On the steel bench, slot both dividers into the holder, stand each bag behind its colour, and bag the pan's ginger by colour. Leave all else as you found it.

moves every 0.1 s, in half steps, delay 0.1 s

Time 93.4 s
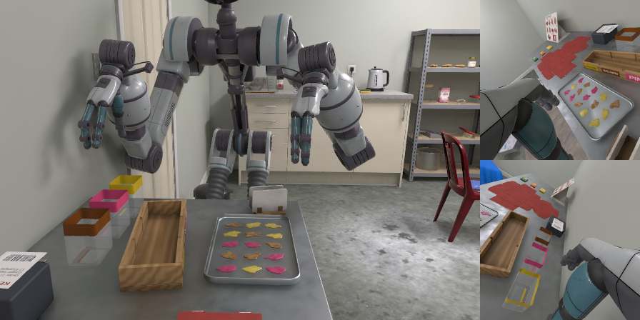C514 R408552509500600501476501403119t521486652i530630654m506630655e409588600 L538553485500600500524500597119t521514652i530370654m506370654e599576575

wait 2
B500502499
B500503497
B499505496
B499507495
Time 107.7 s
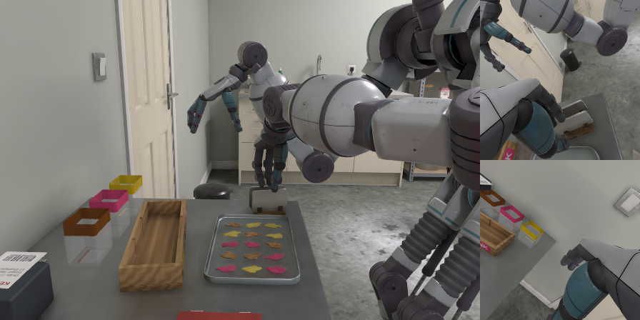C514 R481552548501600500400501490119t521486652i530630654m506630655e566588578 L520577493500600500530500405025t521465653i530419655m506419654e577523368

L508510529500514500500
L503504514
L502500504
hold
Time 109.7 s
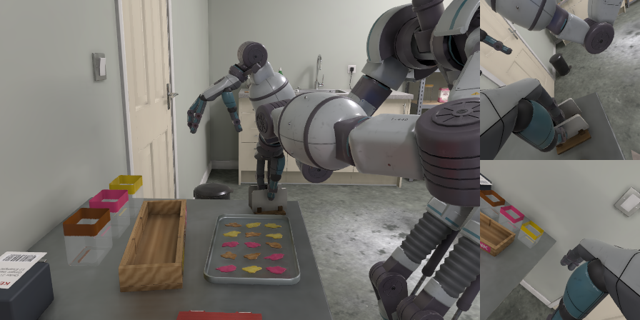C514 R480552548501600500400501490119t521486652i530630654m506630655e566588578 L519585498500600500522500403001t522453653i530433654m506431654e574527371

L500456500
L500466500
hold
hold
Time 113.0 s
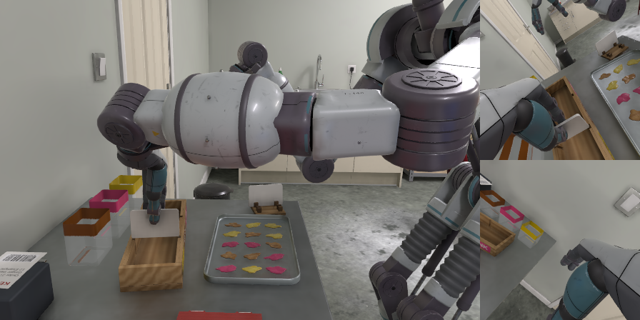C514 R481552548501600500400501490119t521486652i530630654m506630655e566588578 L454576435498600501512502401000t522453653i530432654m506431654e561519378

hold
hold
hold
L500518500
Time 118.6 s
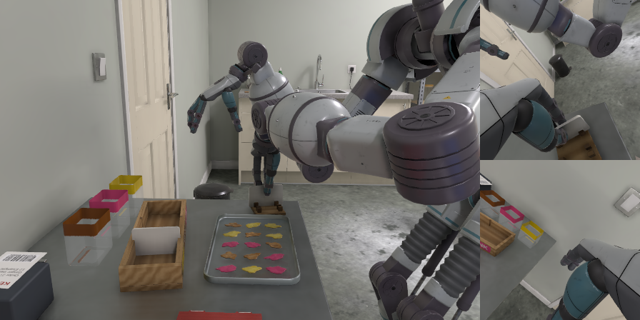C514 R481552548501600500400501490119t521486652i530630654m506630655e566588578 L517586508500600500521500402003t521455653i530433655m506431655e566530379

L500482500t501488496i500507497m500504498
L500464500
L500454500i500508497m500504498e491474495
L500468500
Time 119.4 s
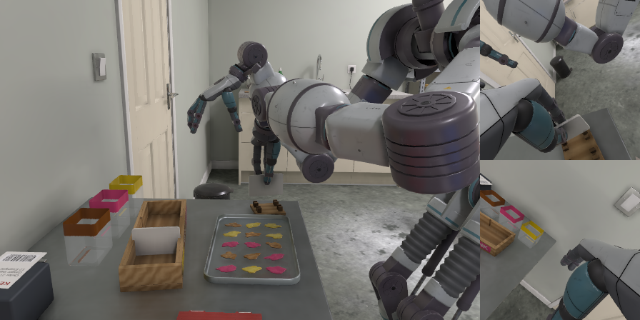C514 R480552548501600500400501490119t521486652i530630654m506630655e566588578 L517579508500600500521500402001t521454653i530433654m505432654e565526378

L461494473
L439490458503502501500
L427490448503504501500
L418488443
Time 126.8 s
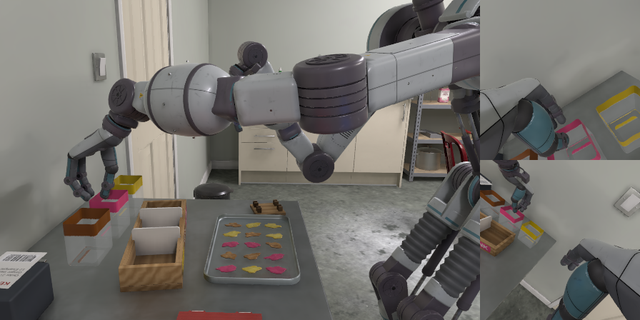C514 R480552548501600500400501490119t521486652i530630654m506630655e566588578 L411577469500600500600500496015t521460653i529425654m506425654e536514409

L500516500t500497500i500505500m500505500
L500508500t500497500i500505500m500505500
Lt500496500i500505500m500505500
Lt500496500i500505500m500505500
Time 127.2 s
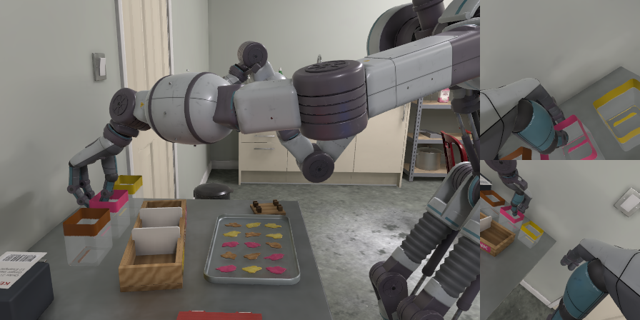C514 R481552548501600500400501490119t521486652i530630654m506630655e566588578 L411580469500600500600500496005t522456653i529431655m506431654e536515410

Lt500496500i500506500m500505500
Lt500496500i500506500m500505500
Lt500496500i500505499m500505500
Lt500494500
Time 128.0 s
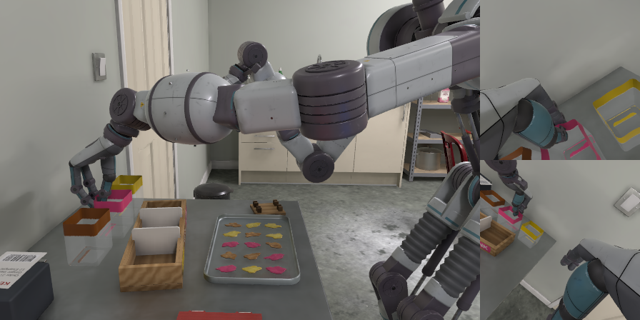C514 R480552548501600500400501490119t521486652i530630654m506630655e566588578 L411580469500600500600500496000t521454654i530436655m506439655e536515409

L500456500e497474493
L500468500
L500488500
hold
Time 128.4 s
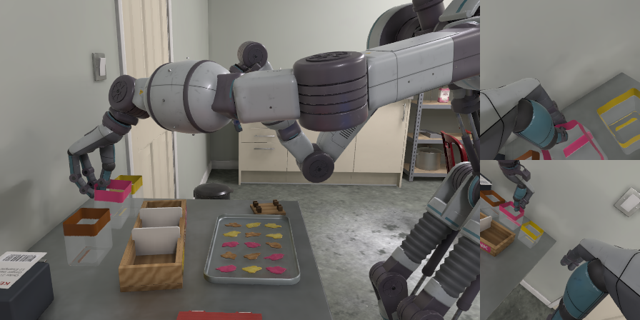C514 R481552548501600500400501490119t521486652i530630654m506630655e566588578 L411573469500600500600500496000t521454654i530437655m506439655e536511408

hold
hold
L500482500
L503462501
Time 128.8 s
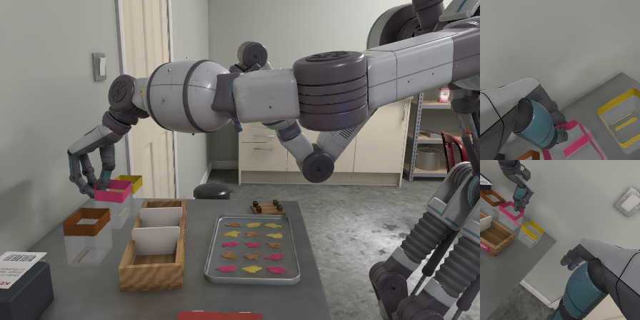C514 R480552548501600500400501490119t521486652i530630654m506630655e566588578 L411573469500600500600500496000t521454654i530437655m506439655e536511408

L512438502500498500500
L525426503500496500500
L547426504500494500500e514466462
L568440509499494498500e523468451
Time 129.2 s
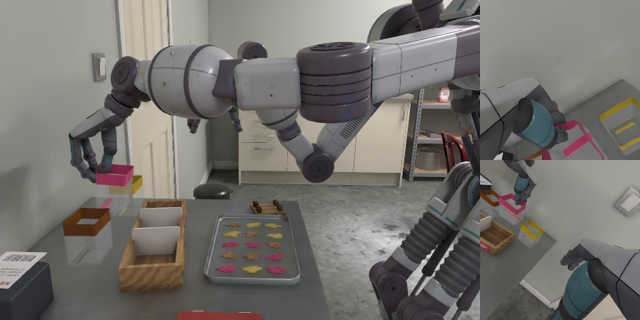C514 R480552548501600500400501490119t521486652i530630654m506630655e566588578 L415559470499600500600501498000t521454654i530437655m506439655e538505403

L582456509499494498500e529478449
L589476511501494497500e533490449
L587502512501494497500e532502457
L576528510501494497500e527514467
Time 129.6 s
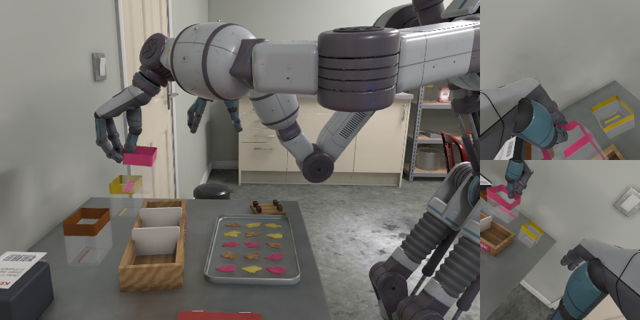C514 R481552548501600500400501490119t521486652i530630654m506630655e566588578 L433551472499600500600501503000t521454654i530437655m506439655e545502392

L546538507e518518482
L520538502e507516495
L505526502
hold
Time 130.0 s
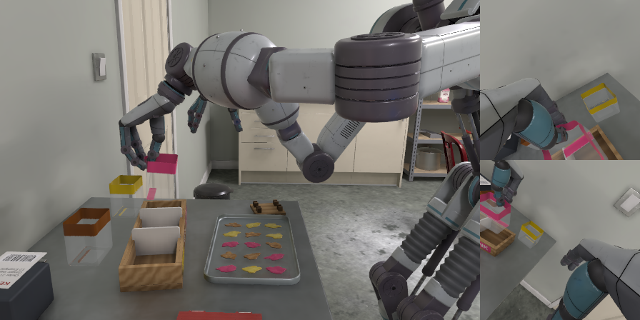C514 R481552548501600500400501490119t521486652i530630654m506630655e566588578 L442559473500600500600500505000t521454654i530437655m506439655e547506389

hold
hold
L501526502
L500554504
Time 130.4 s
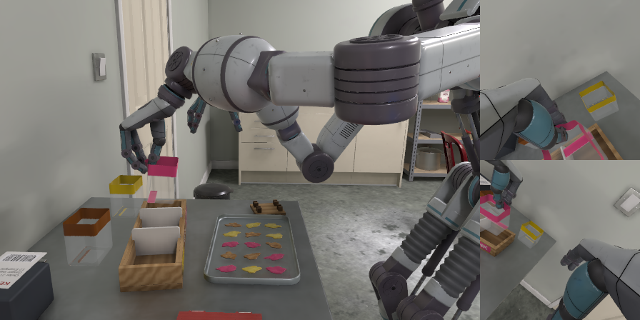C514 R481552548501600500400501490119t521486652i530630654m506630655e566588578 L442561473500600500600500505000t521454654i530437655m506439655e547506389

L499574503
L496572502e501528508
L496558500
L494534500
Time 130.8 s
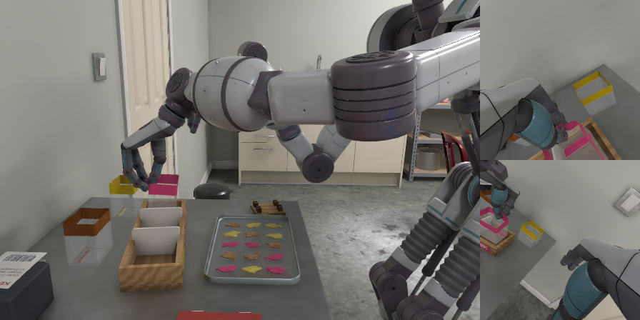C514 R480552548501600500400501490119t521486652i530630654m506630655e566588578 L441575474500600500600500505000t521454654i530437655m506439655e547513391

L496518500
hold
hold
hold
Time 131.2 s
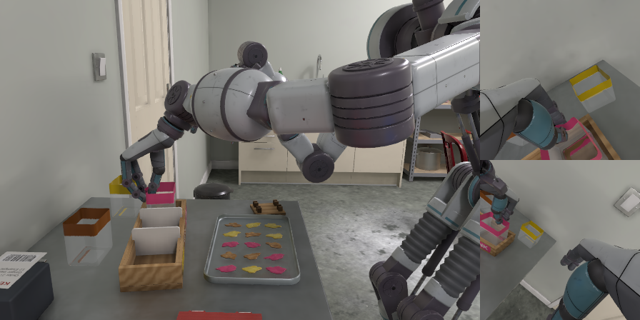C514 R480552548501600500400501490119t521486652i530630654m506630655e566588578 L440577474500600500600500505000t521454654i530437655m506439655e547514392

L500498500t501493498i500504498m500500499
Lt500499499i500496500m500493500
L500496500t500507500i500488501m500484501
L500494500t500510500i499488500m500484501
L500492500t500509500i500489499m500489500
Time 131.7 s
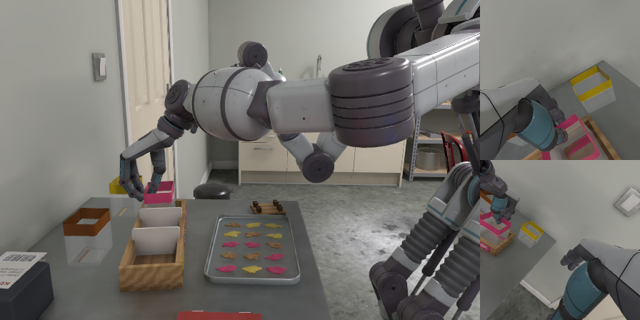C514 R480552548501600500400501490119t521486652i530630654m506630655e566588578 L440576474500600500600500505016t521460654i530425655m506423655e547514392

L500488500i500494499m500496499
L500474500
L498460501
L492454506
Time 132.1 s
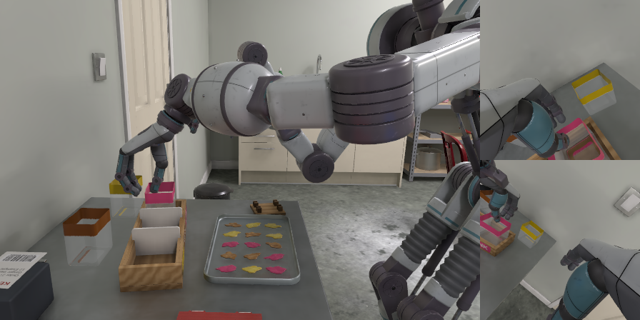C514 R480552548501600500400501490119t521486652i530630654m506630655e566588578 L440571474500600500600500505022t521463653i530421655m506421654e547512391

L481458517500502500500e482476514
L458476541498504501500e464482543
L437498563498506501500e451496570
L425512574500508500500e445502588
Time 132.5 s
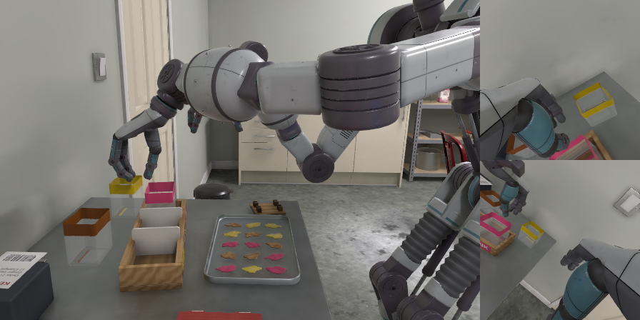C514 R481551547501600500400501490119t521486652i530630654m506630655e566588578 L432566481500600500600500502022t521463653i530421655m506421654e540509400

L423522575500508500500
L426522572501506502500
L434522566499506503500
L452516546499504503500
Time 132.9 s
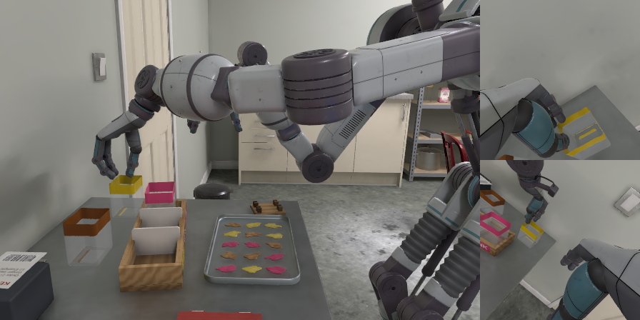C514 R480552548501600500400501490119t521486652i530630654m506630655e566588578 L416570497501600500600499497022t521463653i530421655m506421654e530511421

L472510527
L489504509
hold
L500500500
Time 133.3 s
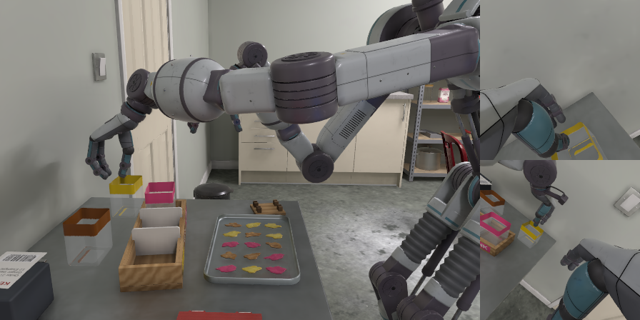C514 R481552548501600500400501490119t521486652i530630654m506630655e566588578 L413571500500600500600500496022t521463653i530421655m506421654e528511426

hold
hold
hold
L501514502500502500500t500496500i500503500m500503500
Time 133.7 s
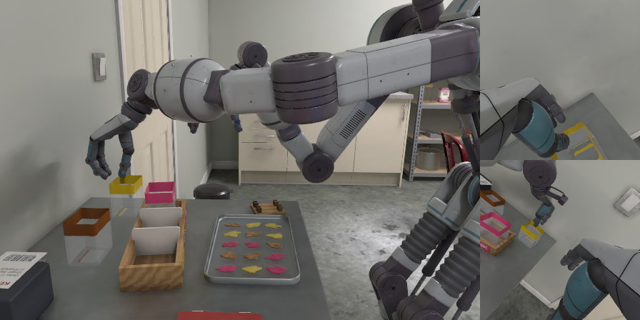C514 R480552548501600500400501490119t521486652i530630654m506630655e566588578 L412571500500600500600500496022t521463653i530421655m506421654e528511426

L503528503t500494500i500505500m500505500
L503536503i500505500m500505500e502512504
L501534502t500495500i500505500m500505500e502510504
L500526500t500496500i500505500m500505500e502510504
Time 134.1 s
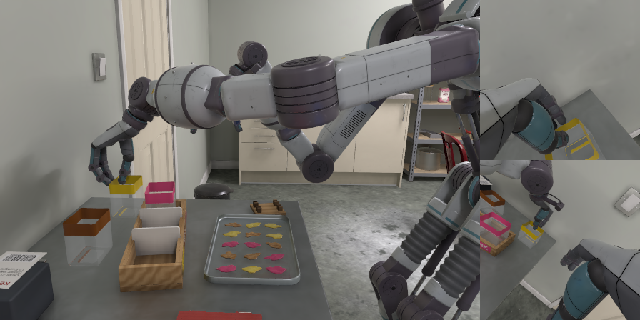C514 R480552548501600500400501490119t521486652i530630654m506630655e566588578 L413578501500600500600500495010t521457653i530426655m506427654e529514427

L500520500t500495500i500505500m500505500
L500508500t500495500i500505500m500505500
L500504500t500495500i500506500m500505500
Lt500495500i500506500m500505500
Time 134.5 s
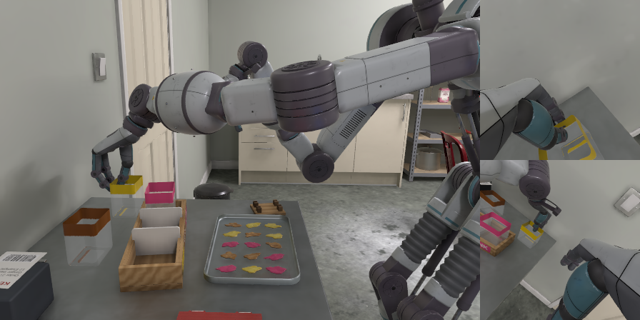C514 R481552548501600500400501490119t521486652i530630654m506630655e566588578 L413581501500600500600500495000t522451654i530433655m506433655e529515428

Lt500495500i500506500m500505500
Lt500495499m500501500
Lt500492498i499507498m500502499
Lt501490497i499507498m500503499
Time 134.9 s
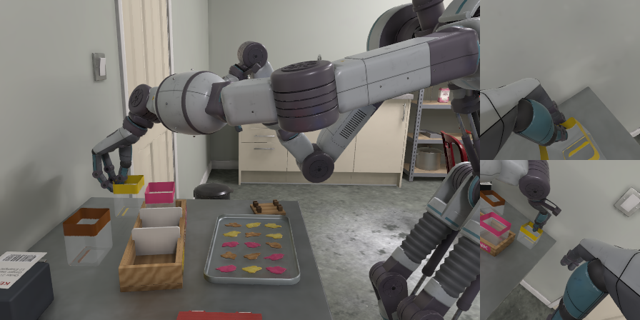C514 R481552548501600500400501490119t521486652i530630654m506630655e566588578 L413581501500600500600500495000t521452655i530435656m506437655e529515428

L500498500
L500494500t501490497
L500484500
L500468500
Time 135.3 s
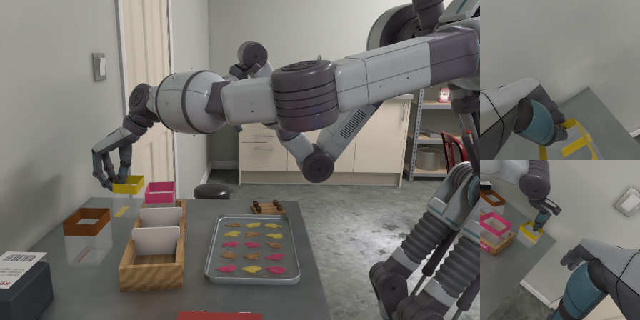C514 R480552548501600500400501490119t521486652i530630654m506630655e566588578 L413579501500600500600500495000t521451654i530435656m505438655e529515427

L500456500
L500470500
L500490500
hold
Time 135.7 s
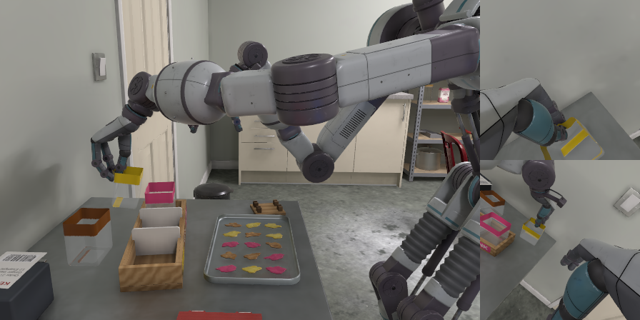C514 R481552548501600500400501490119t521486652i530630654m506630655e566588578 L413573501500600500600500495000t521451654i530435656m505438655e529512426

hold
hold
L502482499
L503460497e498476490
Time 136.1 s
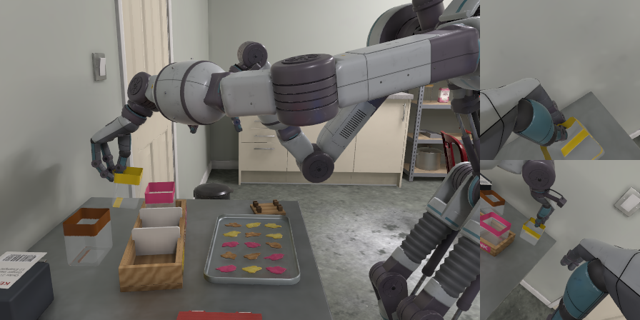C514 R480552548501600500400501490119t521486652i530630654m506630655e566588578 L413571501500600500600500495000t521451654i530435656m505438655e529512426

L507432484e501462476
L513418469e507458460
L522418448e517462441
L530432431e527470428
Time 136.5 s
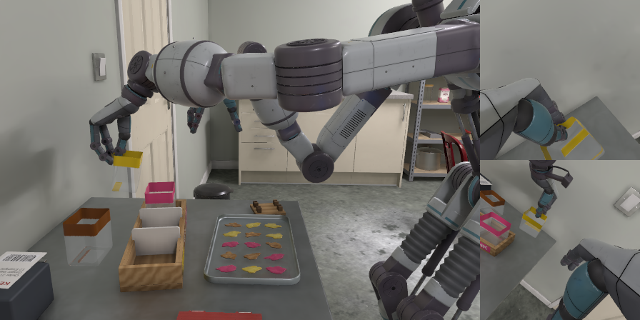C514 R481552548501600500400501490119t521486652i530630654m506630655e566588578 L417554493499600499600501495000t521451654i530435656m505438655e530503418

L537450418e535478418
L539460410e543484415
L541474405501502497500e549490415
L543480404e553492418
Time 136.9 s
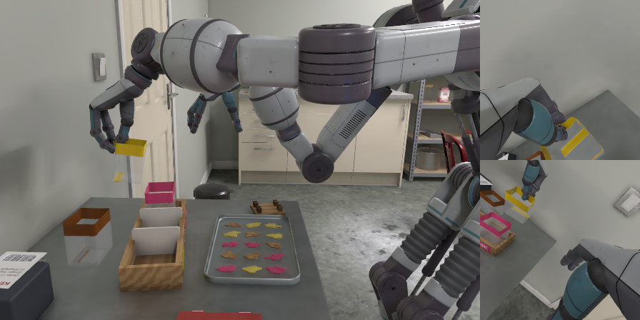C514 R480552548501600500400501490119t521486652i530630654m506630655e566588578 L424547476499600500600501495000t521451654i530435656m505438655e539500400

L545486404e556494421
L545492404e559496424
L544494402e561496427
L544496402e564496430
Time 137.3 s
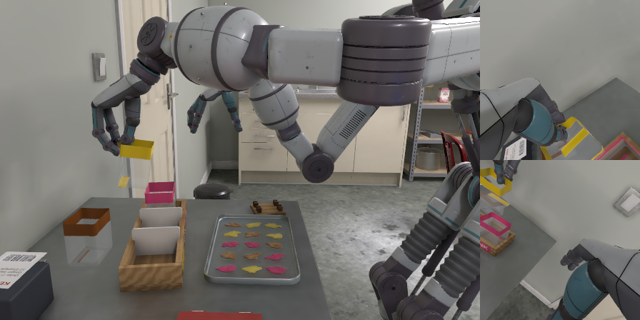C514 R481552548501600500400501490119t521486652i530630654m506630655e566588578 L433545455499600500600501494000t521451654i530435656m505438655e551499383

L543500404499502498500e565498437
L543504404e566500440
L543514404e568502444
L542524407e567506448
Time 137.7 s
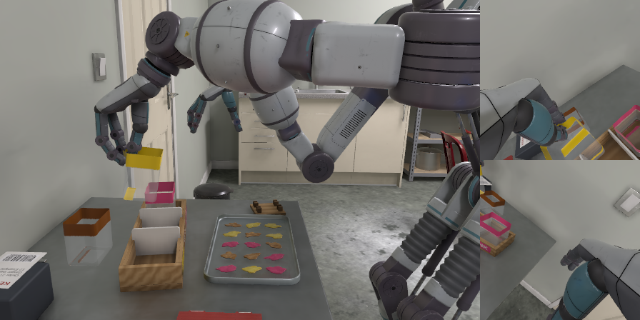C514 R481552548501600500400501490119t521486652i530630654m506630655e566588578 L443546434500600500600500493000t521451654i530435656m505438655e565499370

L536540420502502499500e560512458
L532560435e550520469
L518558460e528520484
L507546484e511516495
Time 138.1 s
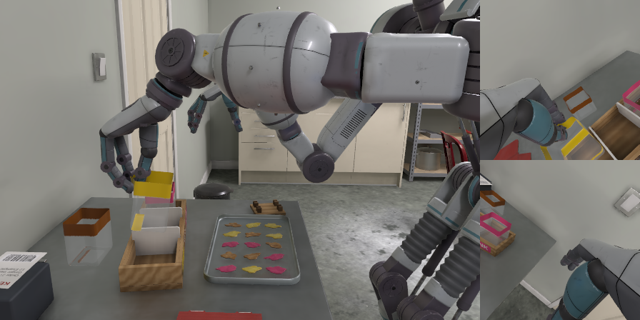C514 R481552548501600500400501490119t521486652i530630654m506630655e566588578 L449556420500600501600500492000t521451654i530435656m505438655e576502363

L499526498e502506499
hold
hold
L502498499
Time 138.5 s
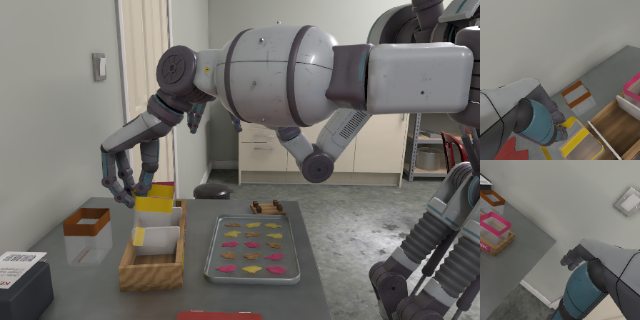C514 R480552548501600500400501490119t521486652i530630654m506630655e566588578 L449559420500600500600500492000t521451654i530435656m505438655e576503363

hold
hold
L500524504500502500500
L501550508500506500500
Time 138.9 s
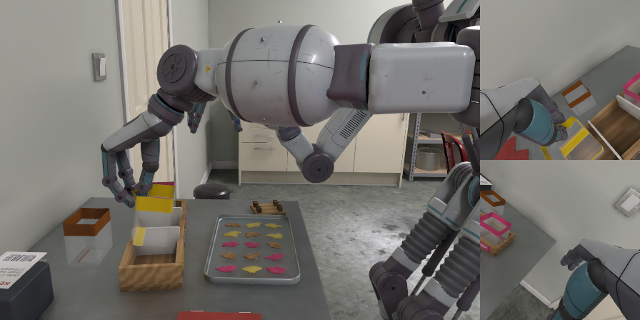C514 R481552548501600500400501490119t521486652i530630654m506630655e566588578 L449563421500600500600500491000t521451654i530435656m505438655e576504363

L500570506
L496570502
L496558500
L494536500e494510507
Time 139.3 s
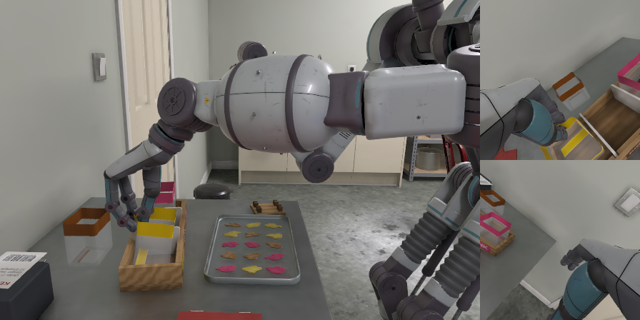C514 R480552548501600500400501490119t521486652i530630654m506630655e566588578 L449575421500600500599500490000t521451654i530435656m505438655e576510364

L494514500e495500504
L498504501
hold
hold
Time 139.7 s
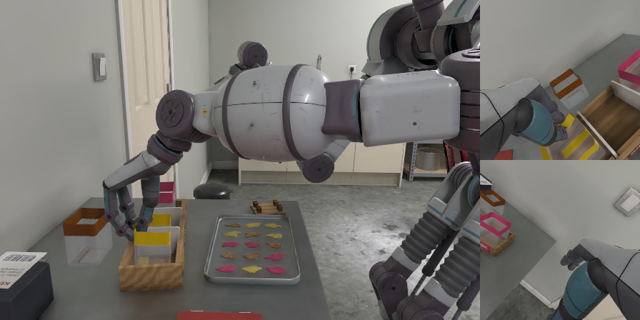C514 R481552548501600500400501490119t521486652i530630654m506630655e566588578 L448577421500600500599500490000t521451654i530435656m505438655e575510365

hold
L500498500t501496498i500502499m500497500
L500496500t500505499i500492500m500489500
L500494500t500511499i500494498m500484501
L500492500t501512499i500487499m500487500
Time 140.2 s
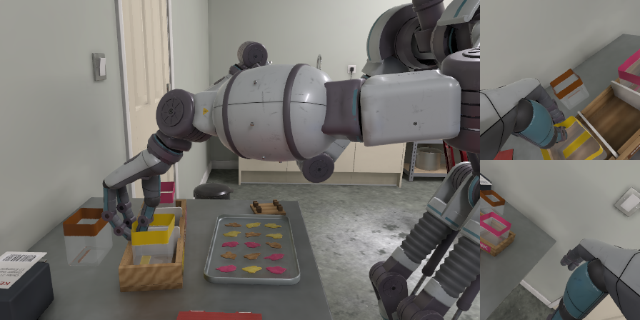C514 R481552548501600500400501490119t521486652i530630654m506630655e566588578 L448576421500600500599500490006t521456653i530430655m505427655e575510365

L500488500t500508500
L500474500i500494500
L498460501
L491456504
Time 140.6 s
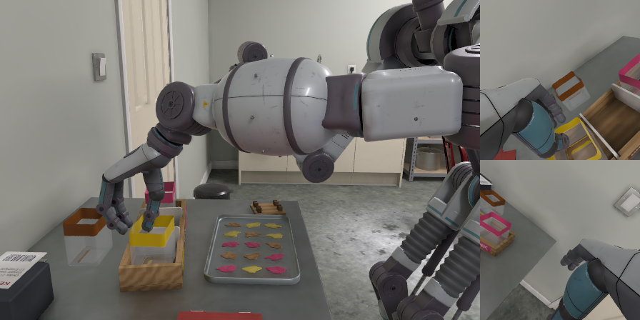C514 R480552548501600500400501490119t521486652i530630654m506630655e566588578 L448571421500600500599500490022t521464653i530421654m505421655e575508364

L479464511
L453480522500498500500
L431496531e435500546
L418506536497498499500e428498556
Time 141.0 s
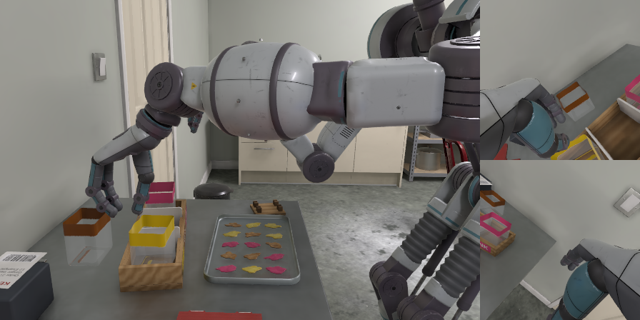C514 R481552548501600500400501490119t521486652i530630654m506630655e566588578 L439566425500600501600500491022t521464653i530421654m505421655e567507370

L412508538498496501500
L412508538
L414510538
L421512535498498501500
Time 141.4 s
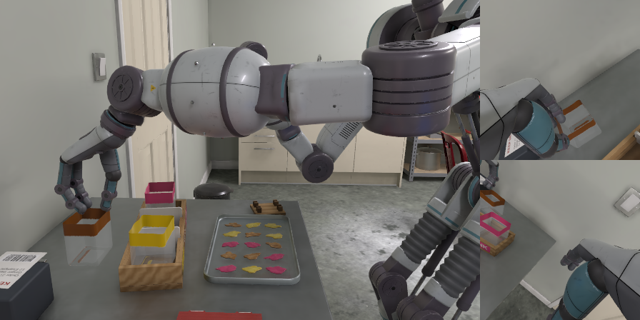C514 R480552548501600500400501490119t521486652i530630654m506630655e566588578 L420568434501600500600499492022t521464653i530421654m505421655e551508385

L434514529498496501500
L456516518e468502543
L479516507e487502521
L494510500e498502505
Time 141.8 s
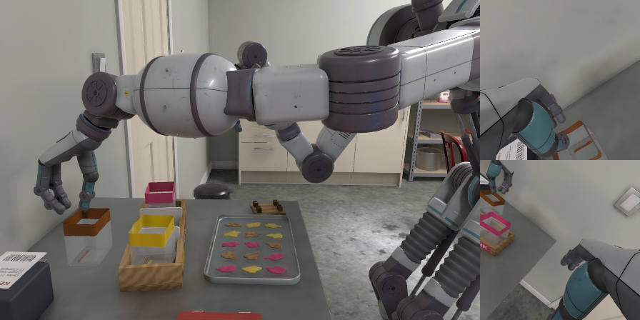C514 R480552548501600500400501490119t521486652i530630654m506630655e566588578 L410571438501600500600499494022t521464653i530421654m505421655e543509396

hold
hold
hold
hold
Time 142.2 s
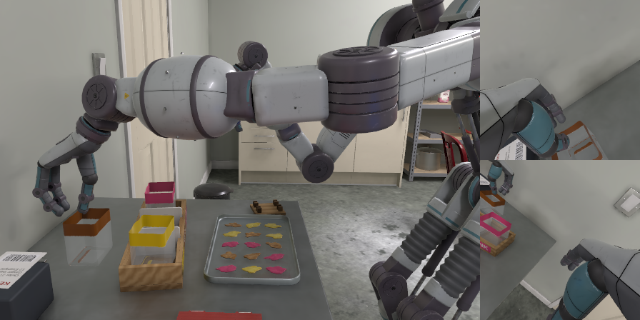C514 R480552548501600500400501490119t521486652i530630654m506630655e566588578 L410571438500600500600500494022t521464653i530421654m505421655e543509396

hold
L500514500501498502500t500495500i500502501m500504500
L498528501t500494500i500504501m500505500
L499538503500498500500t500494500i500505500m500505500
